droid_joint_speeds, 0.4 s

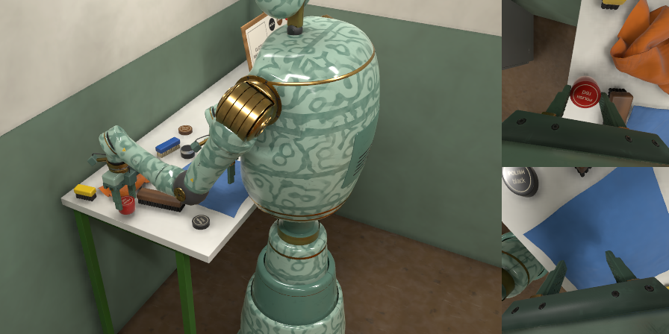R joints 25 17 -61 111 78 -134 44, 293 -52 67, 0 0 -100, 95 -30 0, 73. L joints 30 -1 -10 75 49 -127 55, 491 186 53, 0 0 -100, 0 -100 0, 53. Torso joints 421. Base. Camera -463 1141 1075, 39 -72 -57, -88 -48 0

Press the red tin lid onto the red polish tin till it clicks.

[0.06, -0.32, -0.12, -0.22, -0.02, -0.11, 0.34, 0.34, -0.11, 0.01, 0.20, 0.30, 0.15, -0.36, 0.05, 0.61, 0.000, 0.000, 0.000, 0.000]
